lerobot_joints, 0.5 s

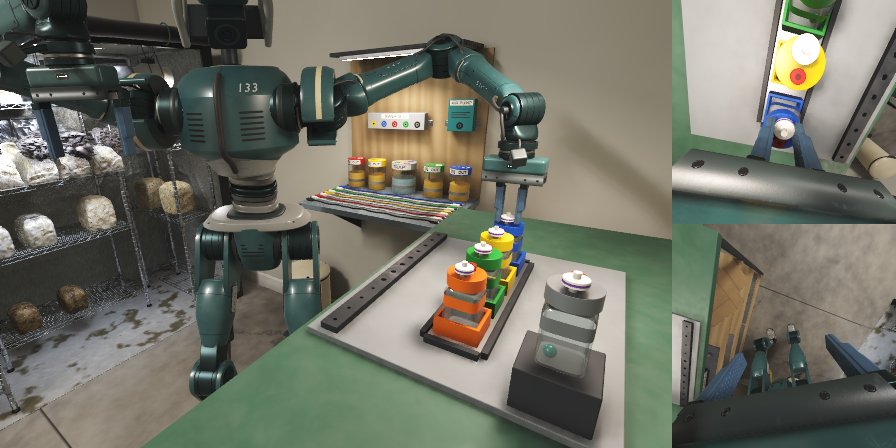R joints 114 37 -88 106 -67 100 -108, 397 -126 317, 0 0 -100, 0 -100 0, 110. L joints 40 118 -65 101 -71 65 -49, 238 602 138, 1 0 -100, -55 -84 -1, 25. Torso joints 441. Base. Camera 973 293 390, -94 -6 -34, -5 100 -3
{"right_j1.pos": 114.3, "right_j2.pos": 36.5, "right_j3.pos": -88.0, "right_j4.pos": 105.7, "right_j5.pos": -66.5, "right_j6.pos": 100.1, "right_j7.pos": -108.3, "right_grip.pos": 100, "left_j1.pos": 39.6, "left_j2.pos": 117.9, "left_j3.pos": -64.6, "left_j4.pos": 101.0, "left_j5.pos": -71.1, "left_j6.pos": 65.5, "left_j7.pos": -49.2, "left_grip.pos": 23, "t1.pos": 440.7, "forward.pos": 0.0, "left.pos": 0.0, "turn_left.pos": 0.0}

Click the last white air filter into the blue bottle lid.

{"right_j1.pos": 114.3, "right_j2.pos": 35.7, "right_j3.pos": -88.1, "right_j4.pos": 105.0, "right_j5.pos": -66.5, "right_j6.pos": 100.2, "right_j7.pos": -108.2, "right_grip.pos": 100, "left_j1.pos": 40.6, "left_j2.pos": 115.9, "left_j3.pos": -66.8, "left_j4.pos": 99.9, "left_j5.pos": -72.4, "left_j6.pos": 64.6, "left_j7.pos": -49.1, "left_grip.pos": 15, "t1.pos": 439.6, "forward.pos": -0.1, "left.pos": 0.0, "turn_left.pos": 0.0}
